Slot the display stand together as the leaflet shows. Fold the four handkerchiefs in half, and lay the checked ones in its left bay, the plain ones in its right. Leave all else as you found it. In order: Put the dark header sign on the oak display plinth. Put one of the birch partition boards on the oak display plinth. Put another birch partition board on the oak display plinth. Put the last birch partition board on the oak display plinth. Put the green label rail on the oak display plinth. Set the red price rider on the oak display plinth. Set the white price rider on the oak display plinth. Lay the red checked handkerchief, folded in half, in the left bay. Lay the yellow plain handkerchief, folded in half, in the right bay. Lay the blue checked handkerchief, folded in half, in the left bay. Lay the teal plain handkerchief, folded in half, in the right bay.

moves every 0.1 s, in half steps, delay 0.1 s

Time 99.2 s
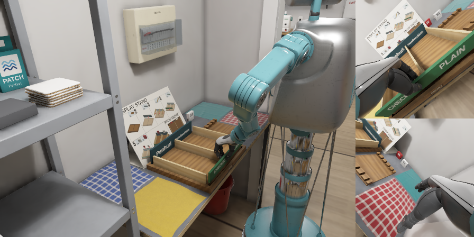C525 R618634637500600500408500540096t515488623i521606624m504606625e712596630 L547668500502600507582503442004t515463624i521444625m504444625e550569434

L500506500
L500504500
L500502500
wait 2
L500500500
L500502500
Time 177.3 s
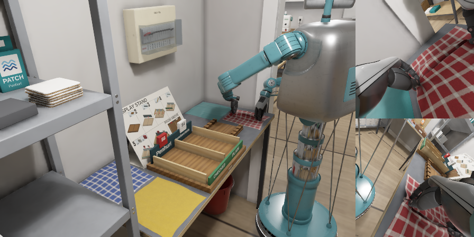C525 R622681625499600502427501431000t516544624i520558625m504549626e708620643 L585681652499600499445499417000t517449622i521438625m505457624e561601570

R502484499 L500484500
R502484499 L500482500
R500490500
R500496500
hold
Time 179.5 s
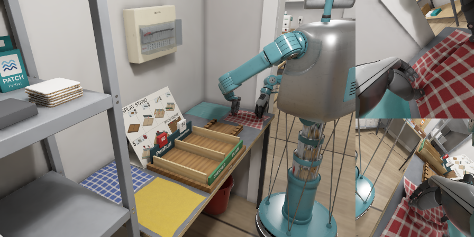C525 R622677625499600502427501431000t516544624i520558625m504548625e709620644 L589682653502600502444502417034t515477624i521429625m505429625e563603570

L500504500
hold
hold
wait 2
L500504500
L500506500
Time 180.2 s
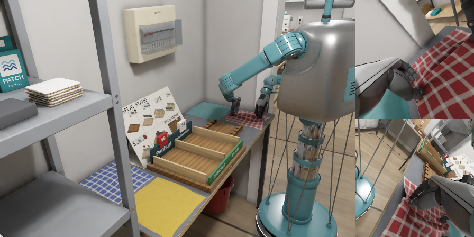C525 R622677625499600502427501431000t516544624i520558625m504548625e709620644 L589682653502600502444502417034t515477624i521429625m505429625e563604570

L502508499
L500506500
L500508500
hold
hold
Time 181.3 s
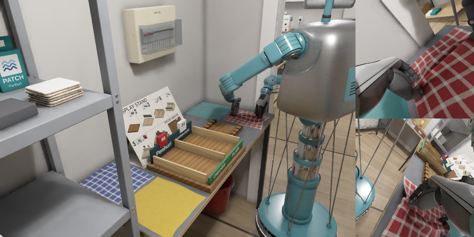C525 R622677625499600502427501431000t516544624i520558625m504548625e709620644 L588683653501600501444502417028t516477625i521433625m505434625e564604571

L502504499t499494500i500505500m500505500
Li500506500m500505500
Lt500493500i500506500m500505500
Lt500492499i500506500m500505500
Lt500492499i500505500m500505500
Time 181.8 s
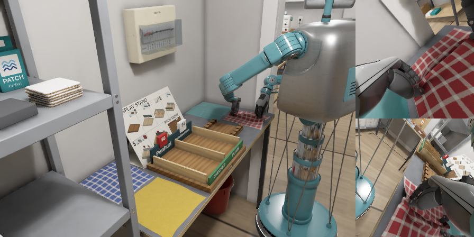C525 R622677625499600502427501431000t516544624i520558625m504548625e709620644 L589683653501600501444502417016t515473625i521441626m505441625e563604571

L500506500t500492499
hold
Lt500494500
L502506499t500494500
Lt500494498i500505498m500502499
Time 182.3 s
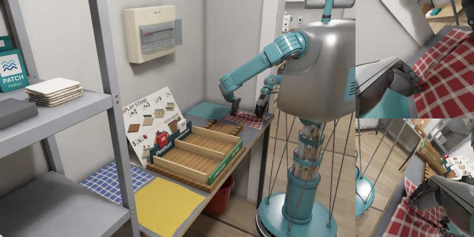C525 R622677625499600502427501431000t516544624i520558625m504548625e709620644 L588683653502600501444502417008t515467625i521444626m505445625e564604571

Lt501490497i500508498m500504499
hold
Lm500503499
hold
L499506498t500494498
Lt500496499i499502499m500501500
Lt500497499i499501499
Lt500498500m500500501
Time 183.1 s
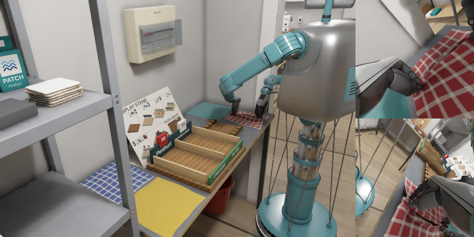C525 R622677625499600502427501431000t516544624i520558625m504548625e709620644 L589683653502600502444502417001t515464624i521449625m505448625e564604571

L499508498i500501500
Li500501500
hold
L499506498i500501500
hold
Lt500499500
hold
hold
hold
hold
hold
hold
Lt500495499i500503499m500502499
L499506498t500494498i500504499
L499504498
Lm500502499
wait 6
L499502498
L499500498
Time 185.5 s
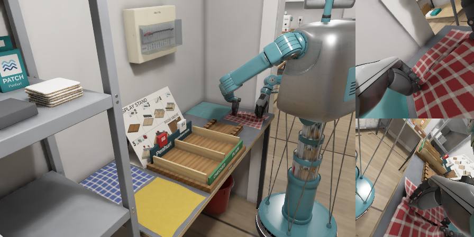C525 R622677625499600502427501431000t516544624i520558625m504548625e709620644 L589683653502600502444502417000t515464624i521449626m504448625e564604570

L499496498
L500494500
L500492500
L500490500
L500488500
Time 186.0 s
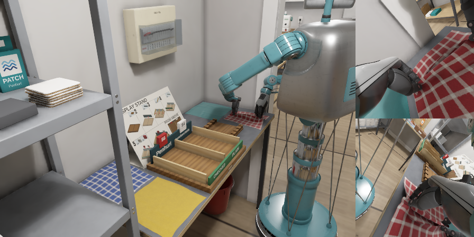C525 R622677625499600502427501431000t516544624i520558625m504548625e709620644 L589682653502600502444502417000t515463624i521449626m504448625e563603570

L500488500
L500488500
L500486500
L500486500
L500488500
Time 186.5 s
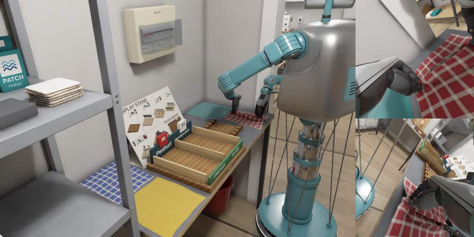C525 R622677625499600502427501431000t516544624i520558625m504548625e709620644 L589678653502600502444502417000t515463624i521449626m504448625e561602569

hold
hold
hold
R500498500 L500496500
R500494500 L500492500
R500486500 L497486499
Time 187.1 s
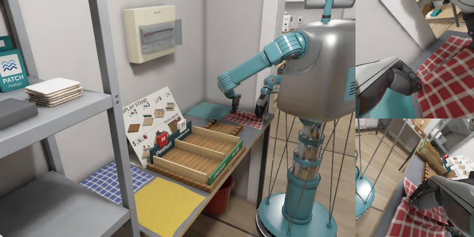C525 R622677625499600502427501431000t516544624i520558625m504548625e709620644 L589677653502600502444502417000t515463624i521449626m504448625e560601569

R500480500 L499482498
R500474500 L499474498
R499468498 L499468496
R501464497 L496462495
R501460497 L496458495
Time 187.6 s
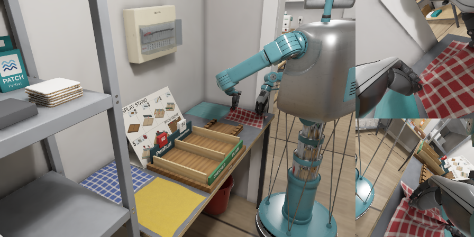C525 R622670625499600502427501431000t516544624i520558625m504548625e709618646 L588670652502600502444502417000t515463624i521449626m504448625e557598567

R499460498 L496458495
R499460496 L495460493
R497460493 L493460492
R495460491 L491460488
R492460490 L491460486498500501500
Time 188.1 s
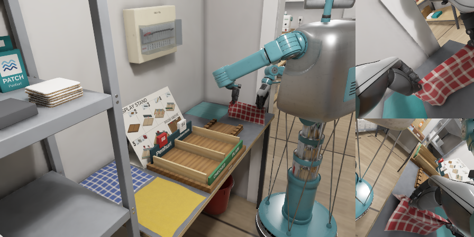C525 R622659624499600502427501431000t516544624i520558625m504548625e708616649 L587659650502600502444502417000t515463624i521449626m504448625e553593563

R493460488497498499500 L491460486e482474487
R493462486 L488462485e482474485
R490464485500498500500 L487464483
R489464483500496500500 L489466481
R489464483 L487464481
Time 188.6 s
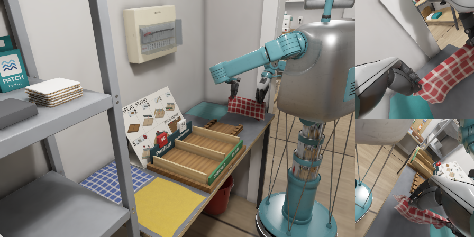C525 R620649620499600502428501430000t516544624i520558625m504548625e703614650 L584649646501600501444501417000t515463624i521449626m504449625e548587559

R490464485 L487464481499500503500
R487464483497498499500 L487464481
R489464483 L487464481
R487464483500498500500 L487466481
R490468485500498500500 L487468481
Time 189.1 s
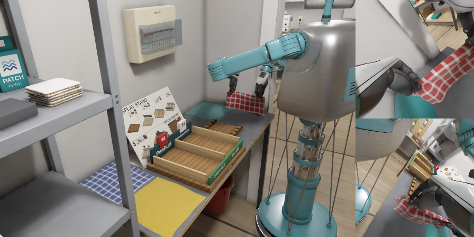C525 R617639615500600500430500429000t516544624i520558625m504548625e697611651 L580639641500600501444501417000t515463624i521449626m504449625e545582553

R490470485 L489470483498500501500
R493474488 L491474488
R495480491500498500500 L492480490
R495488493 L495488493
R497492497 L499494496
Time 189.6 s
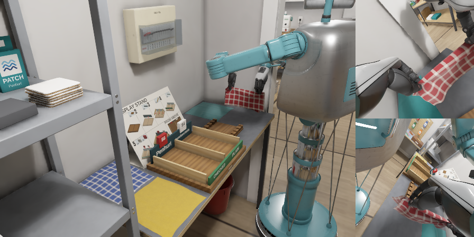C525 R615632612500600500431500428000t516544624i520558625m504548625e692609651 L578632637500600500444500417000t515463624i521449626m504449625e543579549

L499496498
hold
hold
hold
hold
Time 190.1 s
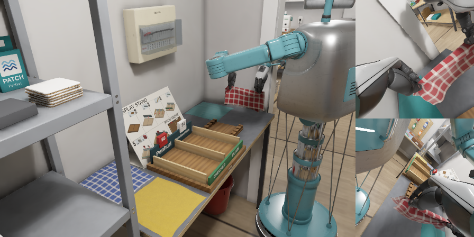C525 R614631612500600500431500428000t516544624i520558625m504548625e692609651 L577631637500600500444500417000t515463624i521449626m504449625e543579549

hold
hold
hold
hold
hold
B499504500
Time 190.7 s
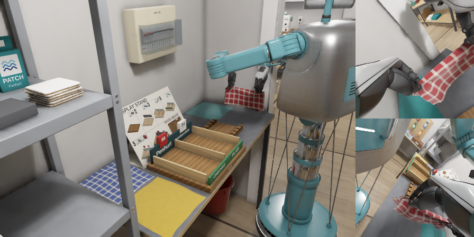C525 R614632612500600500431500428000t516544624i520558625m504548625e692609651 L577631637500600500444500417000t515463624i521449626m504449625e543579549

B496510500
B493517500
R498500494 L497500497 B490524500
B487531500
B485536500
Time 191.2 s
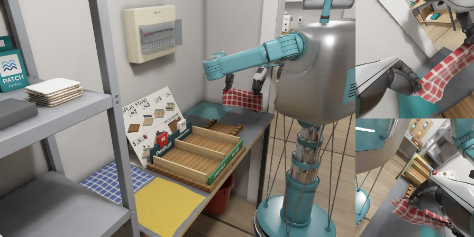C525 R607632603500600500431500428000t516544624i520558625m504548625e685609642 L570631628499600500444500417000t515463624i521449626m504449625e536579540

B483542500
B481547501
B479551501
B478555500
B477559500
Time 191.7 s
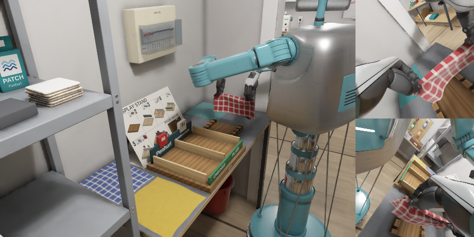C525 R590632579500600500431500428000t516544624i520558625m504548625e667609618 L552631604500600500445500417000t515463624i521449626m504449625e519579517

B475561500
B474563500
B474564501
B474564501
B475563500
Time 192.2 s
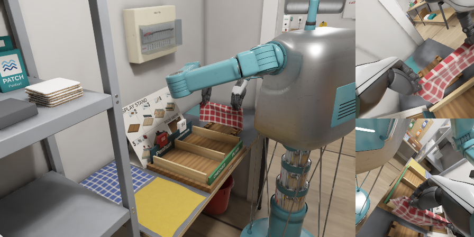C525 R566632549500600500431500427000t516544624i520558625m504548625e644609588 L529631573500600500445500417000t515463624i521449626m504449625e495579486

B475562500
B476560500
B477557500
B478553501
B480549501
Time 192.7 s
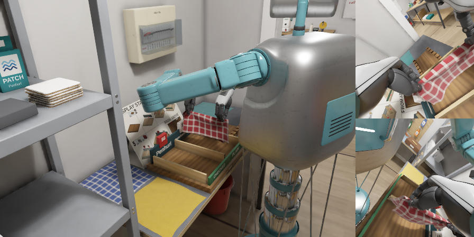C525 R544632520500600500431500427000t516544624i520558625m504548625e622609560 L507631545500600500445500417000t515463624i521449626m504449625e474579457

B482545500
R501500502 B484540500
B486534500
B489527500
B492521500
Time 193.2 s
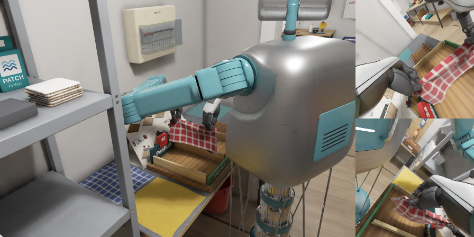C525 R530632502500600501431501427000t516544624i520558625m504548625e608609541 L493631527500600500445500417000t515463624i521449626m504449625e460579439

R501500504498500501500 B494514500
R501500502 B497507500
hold
hold
hold
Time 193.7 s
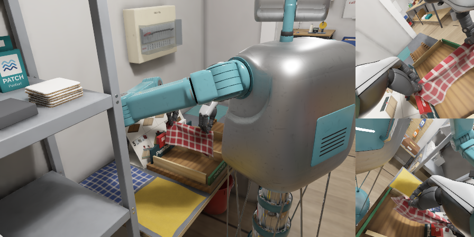C525 R528632499500600500431500427000t516544624i520558625m504548625e606609538 L491631524500600500445500417000t515463624i521449626m504449625e457579436

hold
hold
hold
hold
hold
